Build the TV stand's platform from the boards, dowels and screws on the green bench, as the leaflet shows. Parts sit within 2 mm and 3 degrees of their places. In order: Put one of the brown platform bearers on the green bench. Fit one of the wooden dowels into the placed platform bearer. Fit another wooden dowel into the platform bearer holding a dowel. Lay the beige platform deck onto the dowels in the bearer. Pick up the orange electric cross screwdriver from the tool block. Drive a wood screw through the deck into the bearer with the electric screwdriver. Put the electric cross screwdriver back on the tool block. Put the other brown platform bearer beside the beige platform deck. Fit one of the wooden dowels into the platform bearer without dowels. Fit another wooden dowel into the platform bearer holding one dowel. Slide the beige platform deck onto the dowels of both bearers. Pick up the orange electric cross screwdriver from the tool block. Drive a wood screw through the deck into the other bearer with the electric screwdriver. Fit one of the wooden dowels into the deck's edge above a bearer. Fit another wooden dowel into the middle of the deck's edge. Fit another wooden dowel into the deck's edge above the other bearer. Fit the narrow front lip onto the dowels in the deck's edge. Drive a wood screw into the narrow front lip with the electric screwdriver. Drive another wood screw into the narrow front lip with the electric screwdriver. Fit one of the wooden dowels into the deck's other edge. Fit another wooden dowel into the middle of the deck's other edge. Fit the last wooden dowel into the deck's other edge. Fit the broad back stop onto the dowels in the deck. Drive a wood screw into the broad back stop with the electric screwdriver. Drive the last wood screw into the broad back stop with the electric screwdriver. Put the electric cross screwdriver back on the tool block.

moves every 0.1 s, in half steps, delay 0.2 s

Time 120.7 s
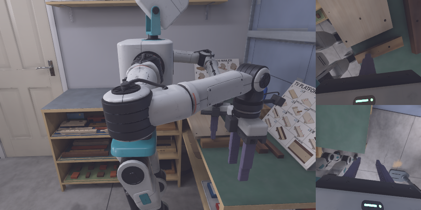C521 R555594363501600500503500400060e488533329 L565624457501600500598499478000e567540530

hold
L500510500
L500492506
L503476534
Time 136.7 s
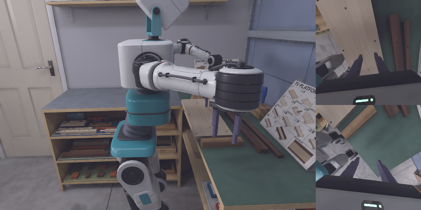C521 R563601419500600500574500433070e540528346 L577608523500600499600500491045e541527585

R511518577502468499500e553504565 L484504604501494502507e420504548
R511524575502468499500e549504566 L484508604500494500500e421504537
R513528573502466499503 L484510604502494499507e420504532
R513532573501466502500 L484512604503494500500
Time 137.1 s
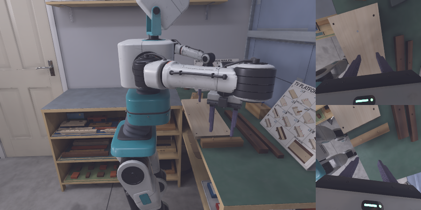C521 R566605436500600500589500454074e555529361 L573608545500600499600500495058e523529597

R512534572500468500500 L485514602501494502506
R510538570502468499500 L484516604501494502500
R510540570502466499503 L482516602502494499506
R511540565502468499500 L484518595502494499500
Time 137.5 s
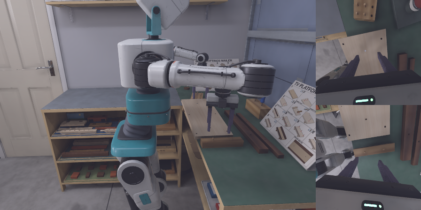C521 R569612452500600499598500478077e564532377 L570611568499600499600501500071e506531603

R510536557502472499500 L488518587
R508528543502480499500 L491512566501496502500
R504518526502488499500 L492508543
R502508511502494499500 L497504521
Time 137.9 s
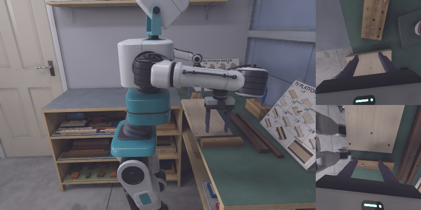C521 R571620466500600500600500501080e568537391 L566615588500600500600500503077e495532604

R501502504 L500502506502500499503
L500500500
hold
hold
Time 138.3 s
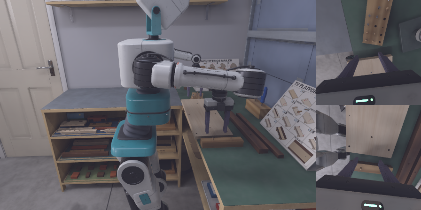C521 R571622468501600500600499505080e568539395 L566616592500600500600500504077e494532604

hold
hold
R500514500 L500512500
R500528500 L500524500
R500534500 L502530499
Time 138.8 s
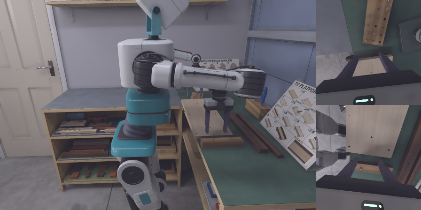C521 R571622468501600500600499504080e568539395 L566616592500600500600500504080e493532605

R500534500 L503528500
R502534499 L502524499
R500532500 L499520496
R499522508 L499514490
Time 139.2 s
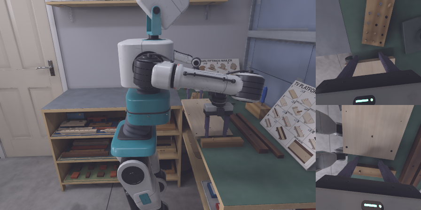C521 R571630468501600500600499504080e568542395 L566622592500600500600500504080e495533604

R499512514 L500506484
R500504518 L503500482
R499500520501500502500 L500498479
R499500530 L502498472
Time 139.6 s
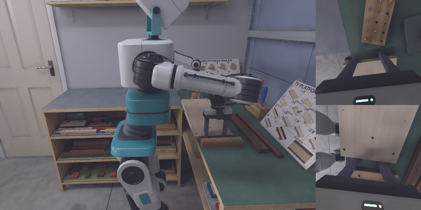C521 R571634470501600499600499504080e568545397 L566624590500600501600500504080e496533604

R497498537 L503500466
R499498538 L503500463
hold
R499500538510500499500
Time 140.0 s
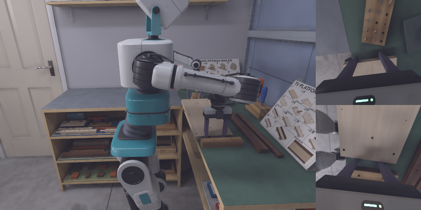C521 R571634469500600496600500504080e568545400 L566624590500600505600500504080e497533604

hold
R499494538
R499470538 L503496463
R499440535 L503490463
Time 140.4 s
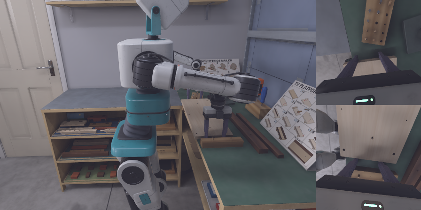C521 R571634469500600495600500504080e568545401 L566624590500600506600500504080e497533604

R498420528 L506476455
R499420514 L507466441
R502440499 L511466424
R505460485 L512474410
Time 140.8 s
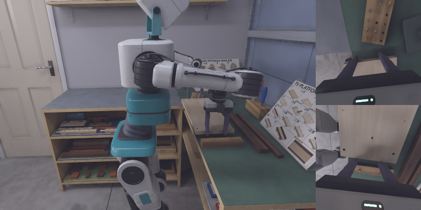C521 R572624468500600495600500505080e569541399 L566622589499600505600500505080e496533604

R506476476 L514482403
R506484474 L516488399
R508488472e491498471 L515492398e546490492
R508488472e483486446 L513492399
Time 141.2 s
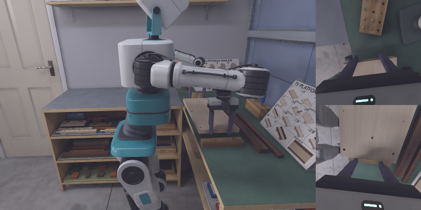C521 R573618457500600495600500504080e567536388 L568619578499600505600501505080e500533604

R508488472e479492445 L513490399
R508488475e478496450 L512492400
R505494485 L511496411
R504498499 L510500426
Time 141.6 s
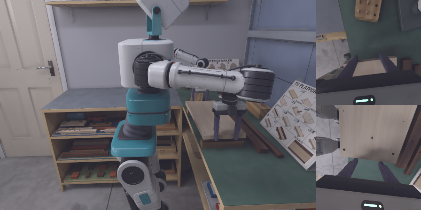C521 R576618443500600495600500505080e563535376 L570619564499600505600501505080e510531602

R500496516 L507498441
hold
hold
hold
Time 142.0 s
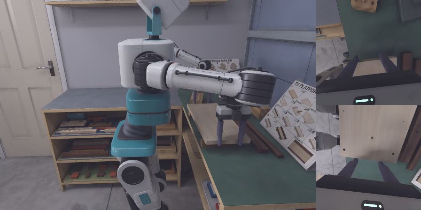C521 R577620436500600495600501504080e560535369 L571620557499600505600501505080e517531600

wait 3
R499494538 L503494463489500496500
R499500538513500497500 L503500463
R499500538 L503500463
R497498539 L504498465
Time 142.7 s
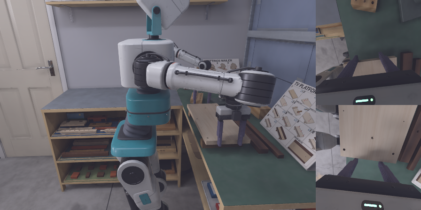C521 R577620436500600495600500504080e560535369 L571621557499600505600501505080e517531600

R497498539 L504498465
R497498537 L503498463
R497498537 L503498463
R499498538 L503496463
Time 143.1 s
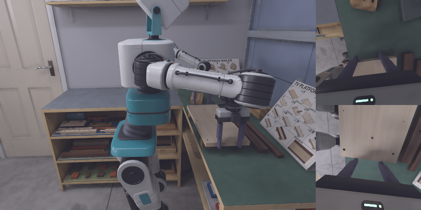C521 R577623436500600494600500504080e560536369 L571623557499600505600500505080e517532600

L504496465
hold
hold
hold
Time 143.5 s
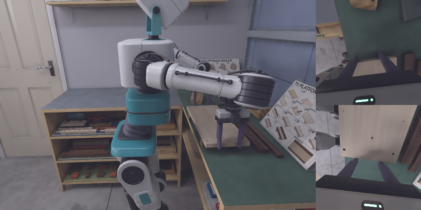C521 R577624436501600495600500505080e560537369 L571624557500600505600500505080e517532600

R497502537 L503494463
R497508537 L503496463
R497510537 L504496465
R497510537 L504498465
R497504537
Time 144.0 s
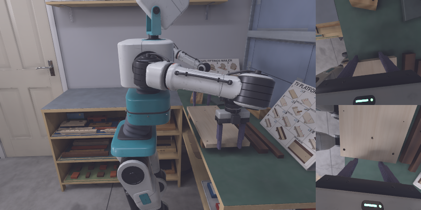C521 R577624436501600495600499505080e560537369 L571625557500600505600500505080e517532600

R497494534 L503496466
R497490524 L502494477
R499490511 L502492490
R498490501 L502490499
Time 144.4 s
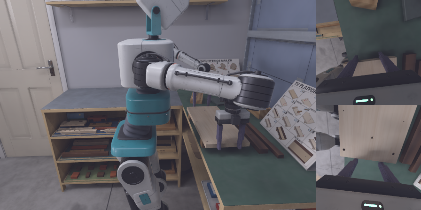C521 R577625436501600495600499505080e559537369 L571626557500600504600500505080e517533600

R499488493506500500489 L501490507
R499480490 L501482510
R502468496502500499470 L501470507
R499462511 L498456504
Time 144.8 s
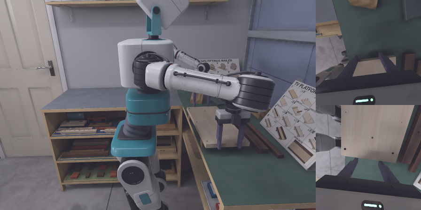C521 R577623435501600500600499505080e558537365 L571624557500600501600500504080e515533600

R498464525500500500486 L490446506
R499478538 L473442518
R499492545498500501486 L461442531
R498500549 L449442539
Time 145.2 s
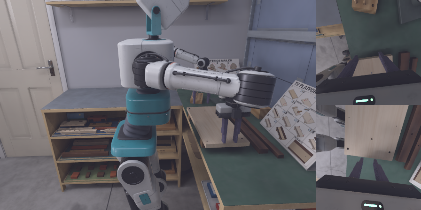C521 R577616438501600501600499505036e558534366 L570616559501600500600499504080e511531602

R498502552500500500487e523498549 L444442543
R496502551 L446446539
R499502548502500499493 L452452533500500503500
R500508540 L464466526
